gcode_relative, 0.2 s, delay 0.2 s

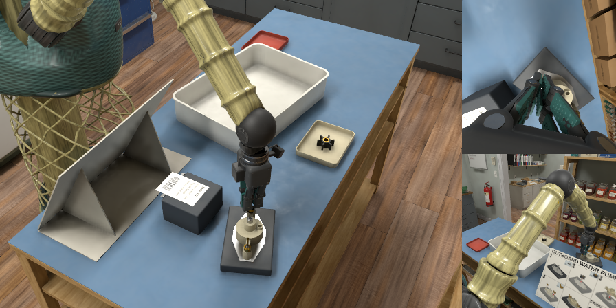R 731 -650 91, -1 0 -100, 48 -88 -1, 3. Base. Camera 798 -1484 989, -11 74 -67, 99 14 0

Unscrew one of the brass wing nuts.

G91 G1 X0.3 Y-0.1 Z0.0 A-0.2 B-0.3 C22.2 S0.0
